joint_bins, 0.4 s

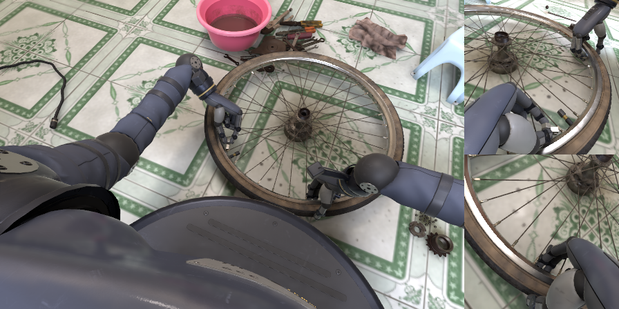R joints 63 39 -102 110 56 -60 62, 368 -91 61, -50 -3 -87, 81 35 -48, 35, tips 15 20 125, 23 70 126, 6 69 125, -10 43 56, -22 42 51. L joints 28 21 -14 61 74 -99 -37, 460 191 69, -65 -28 -70, -51 85 13, 0, tips 15 -37 124, 17 -55 125, 6 -45 62, -10 -43 56, -22 -42 51. Torso joints 9. Camera 109 26 701, 43 19 -88, 40 -92 0

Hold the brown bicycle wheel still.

128 128 128 128 128 128 128 54 128 128 128 128 128 128 128 128 128 128 128 128 128 128 128 139 123 132 89 141 119 114 0 128 128 128 128 128 128 128 128 128 128 128 128 128 128 128 128
